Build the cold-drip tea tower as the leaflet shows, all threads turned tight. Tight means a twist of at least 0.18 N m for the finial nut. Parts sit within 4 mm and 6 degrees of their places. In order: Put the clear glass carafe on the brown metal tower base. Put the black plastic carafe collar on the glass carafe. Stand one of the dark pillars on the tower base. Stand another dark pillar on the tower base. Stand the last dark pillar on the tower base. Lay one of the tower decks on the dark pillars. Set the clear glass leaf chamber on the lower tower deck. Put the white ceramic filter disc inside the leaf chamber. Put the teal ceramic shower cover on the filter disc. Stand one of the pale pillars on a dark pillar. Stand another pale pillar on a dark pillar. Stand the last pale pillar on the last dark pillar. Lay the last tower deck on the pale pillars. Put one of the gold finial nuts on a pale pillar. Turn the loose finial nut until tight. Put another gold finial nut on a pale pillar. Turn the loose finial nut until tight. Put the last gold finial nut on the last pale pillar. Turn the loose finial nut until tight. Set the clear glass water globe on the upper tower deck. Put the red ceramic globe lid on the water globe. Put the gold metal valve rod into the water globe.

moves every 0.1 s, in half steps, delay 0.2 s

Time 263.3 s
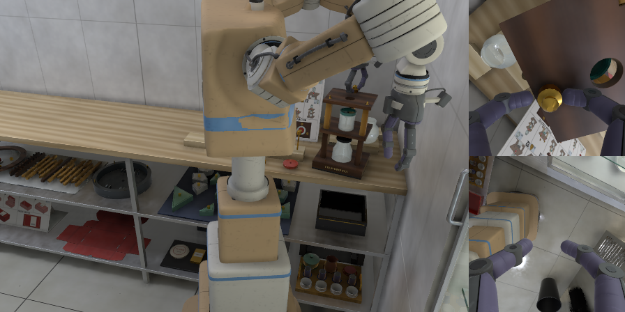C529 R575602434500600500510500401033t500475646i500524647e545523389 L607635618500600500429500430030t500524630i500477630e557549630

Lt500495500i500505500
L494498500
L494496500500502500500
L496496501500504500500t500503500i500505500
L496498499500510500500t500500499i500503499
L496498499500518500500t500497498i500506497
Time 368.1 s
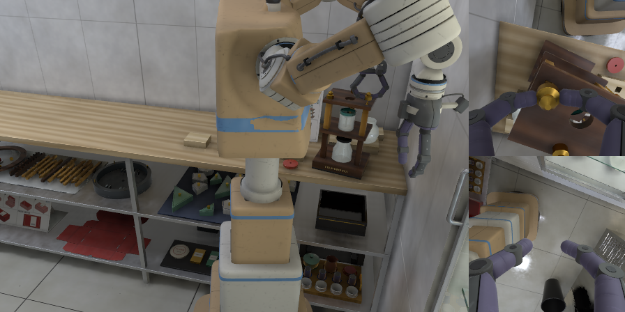C529 R580602428500600500504500400033t500475646i500524647e548523385 L611632589501600495400501499021t500520629i500483630e572542625

L496510499
L496508499
L498508500
L498510500
L498510500
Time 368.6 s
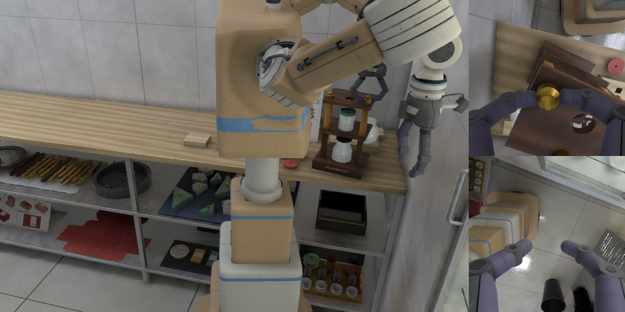C529 R580602428500600500504500400033t500475646i500524647e548523385 L611635589500600495400500499021t500520629i500483630e573544625

L498498500
L498494502
hold
hold
hold
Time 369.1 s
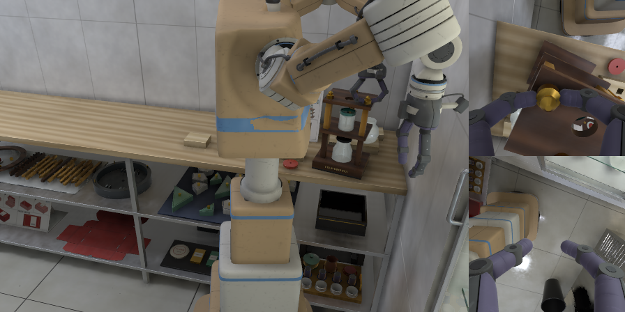C529 R580602428500600500504500400033t500475646i500524647e548524385 L611635589500600495400500499021t500520629i500483629e573544625

hold
L496498499500548500500
L496498499500598500500
L498498500500622500500e511482478
L498498500500626500500
L496498499500624500500e513496480
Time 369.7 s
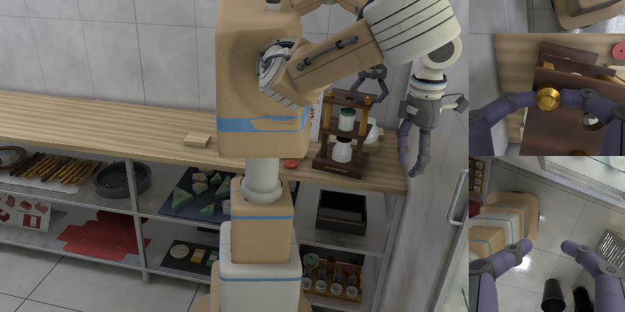C529 R580602428500600500504500400033t500475646i500524647e548523385 L611635589498600496409500542020t500520629i500483629e574542623

L496498501500622500500
L496498501500626500500
L496498501500622500500e510498484
L496498501500622500500
L498498502500624500500e506502493
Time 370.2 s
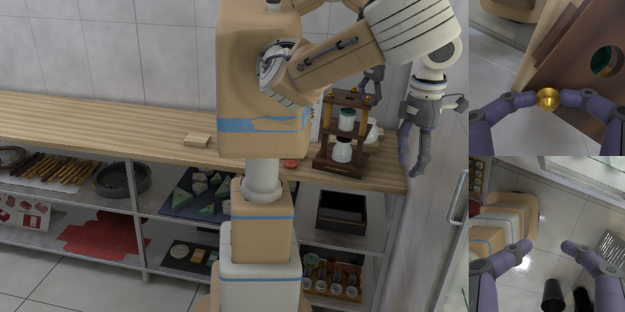C529 R580602428500600500504500400033t500475646i500524647e548524385 L610635589495600500498500600020t500520629i500483629e576540619

L498498502500622500500
L496498501500622500500
L498498502500622500500e500500500
L498498502500624500500
L498498502500624500500e496502507
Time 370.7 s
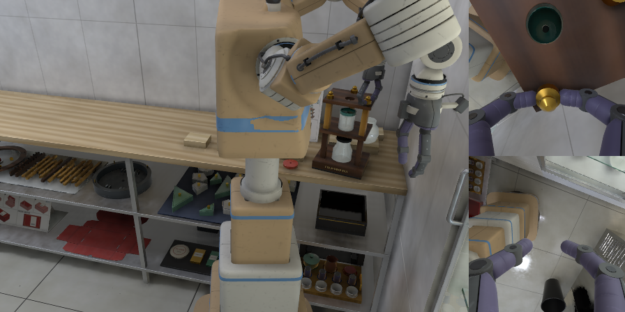C529 R580602428500600500504500400033t500475646i500524647e548524385 L610635589497600505589500546020t500520629i500483629e577540618

L498498502500622500500
L498498502500626500500
L500498502500626500500e492508517
L500498502500624500500
L498498502500622500500
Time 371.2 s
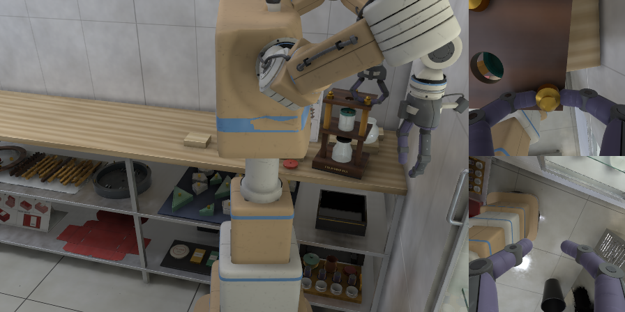C529 R580602428500600500504500400033t500475646i500524647e548524385 L610636589503600505581501441020t500520629i500483629e575540621

L498498500500624500500e493506513
L500498500500624500500
L500498500498624502500
L498498500500616502500
L498498500500574500500
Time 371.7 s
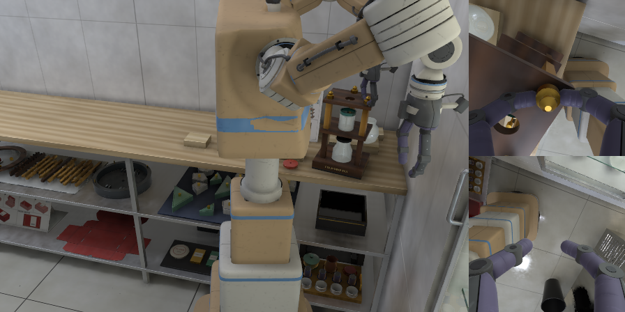C529 R580602428500600500504500400033t500475646i500524647e548524385 L611636589505600500483501401020t500520629i500483629e573541624

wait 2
L498498500500500500500
hold
Lt500497499i500505498
L496498501503502505500t500499500i500502500
L496498501505494507500t500501500i500499500
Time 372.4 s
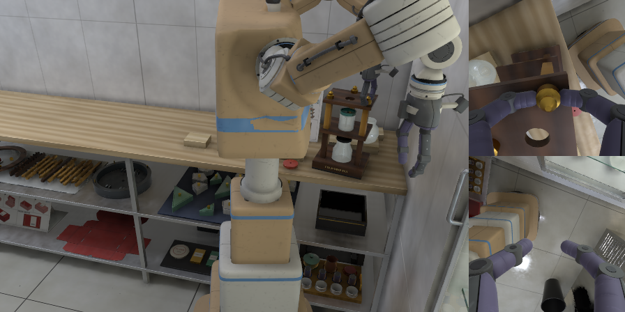C529 R580602428500600500504500400033t500475646i500524647e548524385 L611636589504600497443500418020t500520629i500483629e573540624

L496498499505452507500t500503500i500497500
L496498499502408502500t500504500i500496500
L496498501500384500500e504510501
L495498503500382500500t500501500
L496496501500380500500i500499500
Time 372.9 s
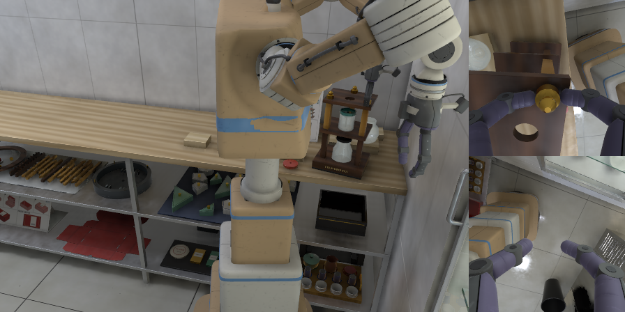C529 R580602428500600500504500400033t500475646i500524647e548523385 L611636589500600500482500402027t500523630i500480630e575541622

L496498501500382500500i500499500
L498498500500378500500
L498496500500378500500i500499500
L496496499500382500500e502508498
L496496499500380500500i500499501e501494496
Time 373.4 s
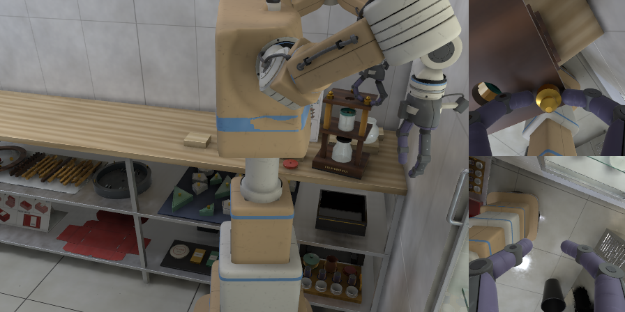C529 R580602428500600500504500400033t500475646i500524647e548523385 L610636589500600500578500438029t500524630i500478630e575545624

L496498499500380500500
L498496498500378500500
L498498500500382500500e506500491
L498498500500382500500e504490491
L498496500500382500500
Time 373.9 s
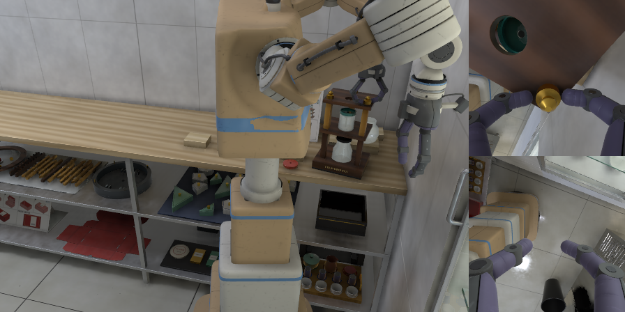C529 R580602428500600500504500400033t500475646i500524647e548523385 L610635589500600500591500540031t500524630i500477631e575546624

L498496500500378500500e503498495
L498498500500380500500
L498498500500382500500e502504498
L498498500500380500500e503498495
L500496502500378500500
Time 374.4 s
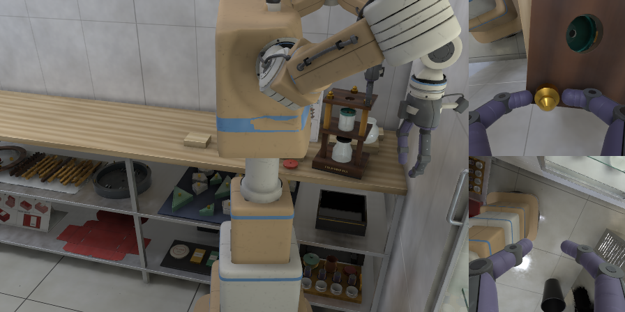C529 R580602428500600500504500400033t500475646i500524647e548524385 L610635589500600500509500600031t500524630i500477631e575545623

L498496500500380500500e502502498
L498498502500380500500e503498497
L498496502500380500500e501494496
L498496502500380500500
L498498502500380500500
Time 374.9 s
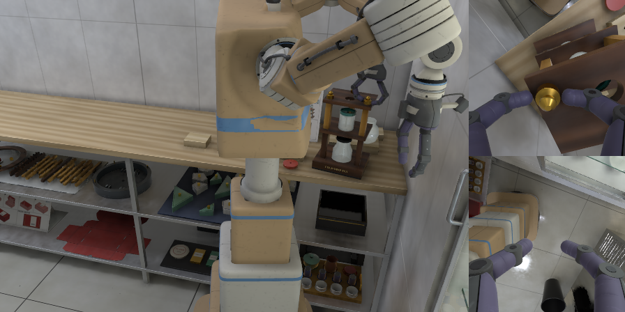C529 R580602428500600500504500400033t500475646i500524647e548523385 L611635589500600500416499554031t500524630i500477631e575545623

L498498502500390498500e502510502
L498498502500430498500
L498496502500470500500
hold
L498498500
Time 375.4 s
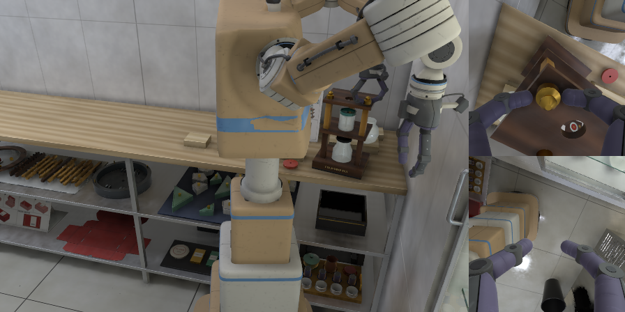C529 R580602428500600500504500400033t500475646i500524647e548524385 L611635589500600500404500472031t500524630i500477631e575546624

Lt500495501i500505500
hold
L496498499500502498500t500495500i500505499
L496498499500504498500t500502500i500505500
L498496502500506500500t500501499i500502499
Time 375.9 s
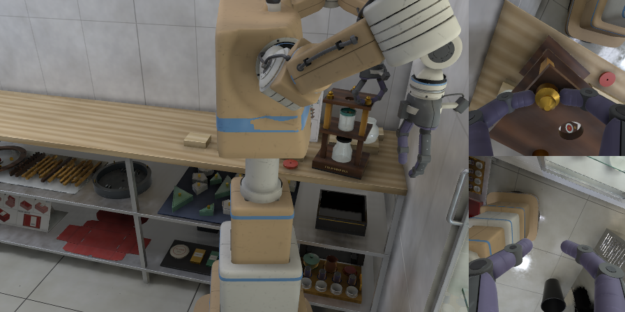C529 R580602428500600500504500400033t500475646i500524647e548524385 L611635589500600500404500472023t500520631i500481631e575547624

L498496502500514500500t500498498i500506497
L498498500500528500500t500494497i500508496
L498498500500564500500i500508496
L496498499500598500500t500494498i500509496
L496496499500616500500t500494498e502486492
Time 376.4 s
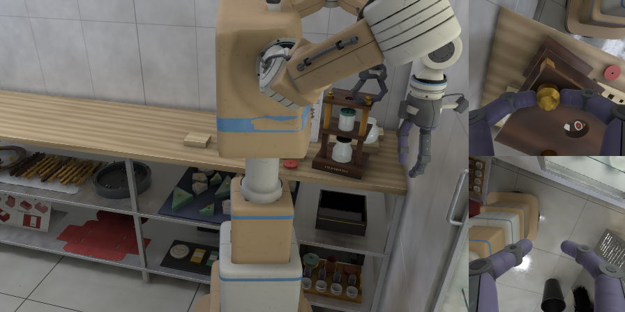C529 R580602428500600500504500400033t500475646i500524647e548524385 L611635589500600500400500497021t500520629i500483630e575546624

L496496499500620500500
L496496499500620500500
L496498499500622500500e502484490
L498498500500622500500
L496496499500620500500
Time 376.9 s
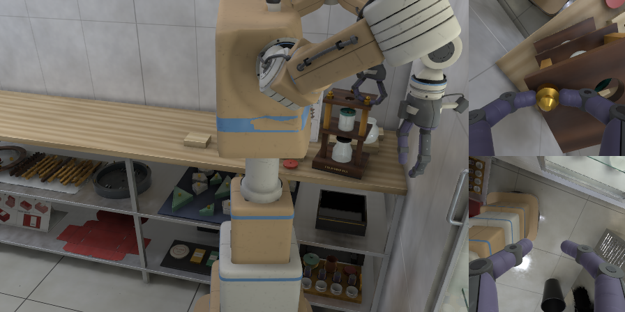C529 R580602428500600500504500400033t500475646i500524647e548523385 L611635589500600500449500586020t500520630i500483630e575543622

L496496499500622500500
L496498499500622500500
L496498501500620500500
L496496501500622500500e502508500
L498496502500624500500
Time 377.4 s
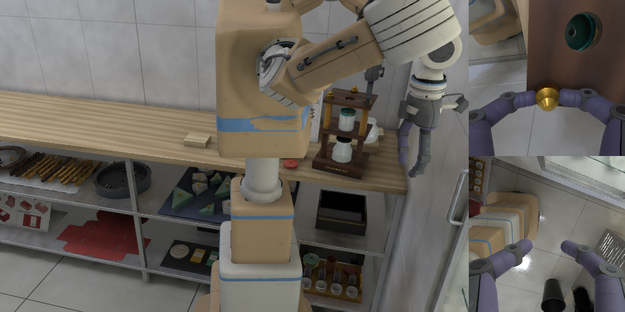C529 R580602428500600500504500400033t500475646i500524647e548523385 L610635589500600500552500585020t500520630i500483630e575540621

L498498502500622498500
L498498502500620498500e502502498
L496496501500620500500
L498498502500620500500
L498498502500620500500e502504498
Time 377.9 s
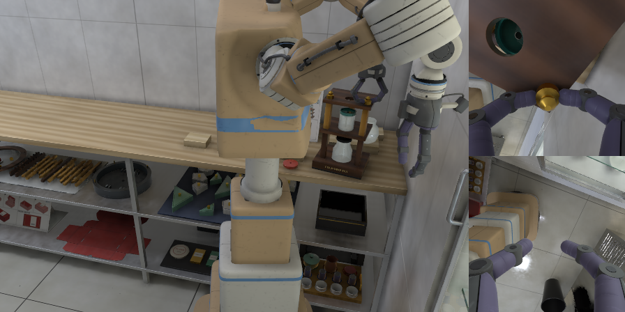C529 R580602428500600500504500400033t500475646i500524647e548523385 L610635589500600500600500493020t500520630i500483630e574541622

L498496502500622500500
L498498502500622500500e502504498
L500498502500620498500
L500498502500622498500
L498496500500622500500e502504498
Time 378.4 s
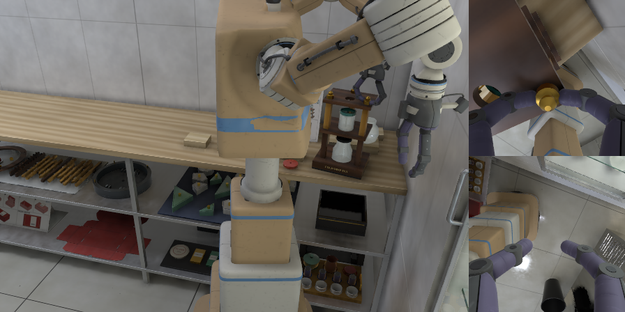C529 R580602428500600500504500400033t500475646i500524647e548524385 L610636589500600500540500408020t500520630i500483630e574541622

L498496500500622500500
L498498500500622500500
L498498500500614500500
L498496500500572500500
L498498500500530500500
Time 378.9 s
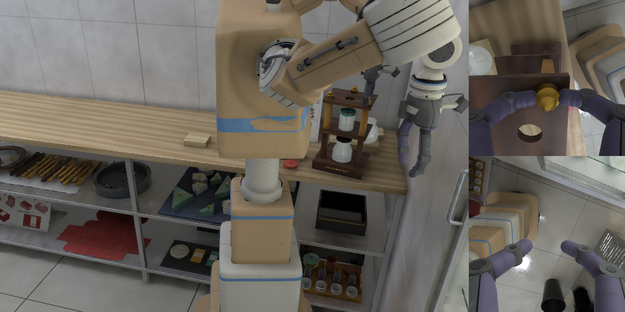C529 R580602428500600500504500400033t500475646i500524647e548524385 L611636589500600500439500421020t500520630i500483630e575540621

hold
hold
L498496502t500496498i500507497
L496496501498490500500t500499499i500503499
L496496501498450500500t500501500i500499500
L496498501500406500500t500503500i500497500
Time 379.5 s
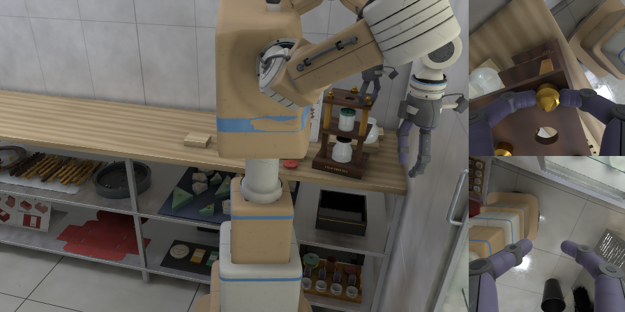C529 R580602428500600500504500400033t500475646i500524647e548524385 L611635589500600500429500429020t500520630i500483630e574540621

L496498501500382500500t500504500i500496500
L496496501500376500500
L496496501500376502500t500501500
L498498502500376500500i500498500
L496498499500378500500e504512499
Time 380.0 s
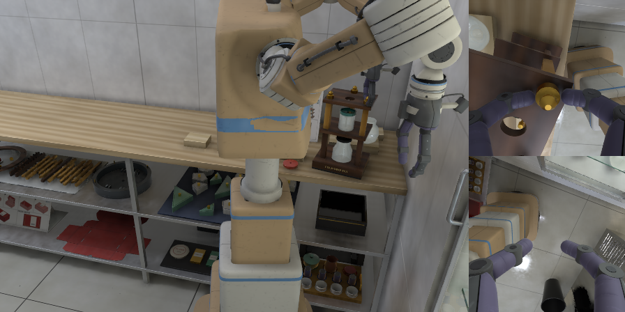C529 R580602428500600500504500400033t500475646i500524647e548524385 L610635589500600500511500401029t500524630i500479631e574544624

L496498499500376500500
L496496499500376500500e503498495
L496498499500378500500
L497496497500378500500e503500497
L498498500500378502500e503494495
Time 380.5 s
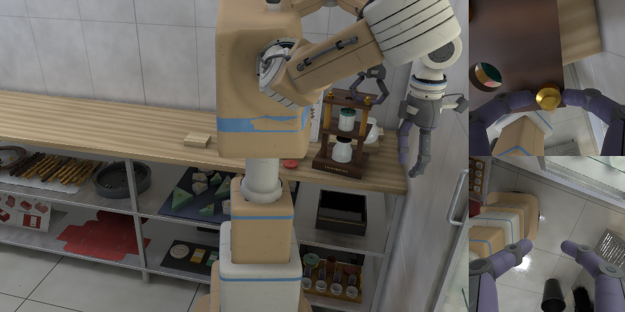C529 R580602428500600500504500400033t500475646i500524647e548524385 L610635589500600500594500466030t500524630i500477631e574545624

L498496500500374502500
L498496498500376500500e502502498
L498498500500378500500e503498495
L498498500500378500500
L498496500500378500500e502504498
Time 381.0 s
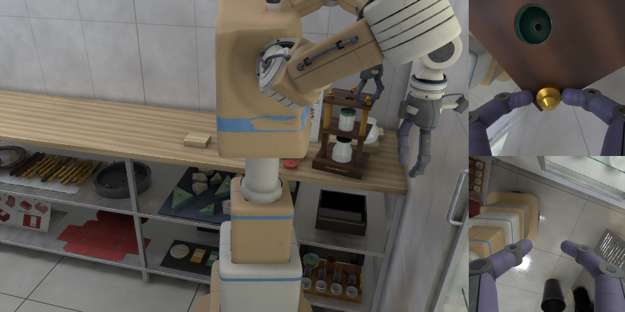C529 R580602428500600500504500400033t500475646i500524647e548523385 L610635589500600500572500569030t500524630i500477631e574545624

L498496500500376500500e503496495
L500496500500378500500
L500498500500376500500e502502498
L498498502498374502500e501498496
L498496502498376500500
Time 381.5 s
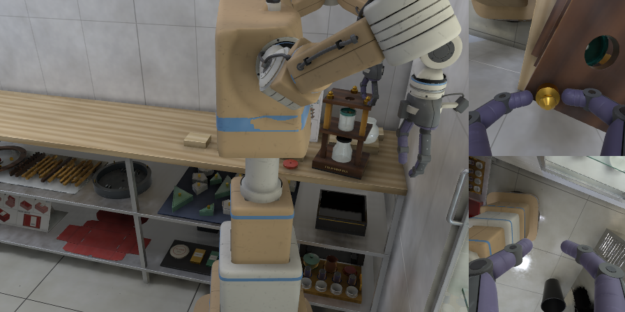C529 R580602428500600500504500400033t500475646i500524647e548523385 L610635589500600500471500596030t500524630i500477631e575545623

L498496502500378500500e502504498
L498498502500378500500e503496495
L498498502500376500500
L498498502500386500500e502504498
L498498502500426500500
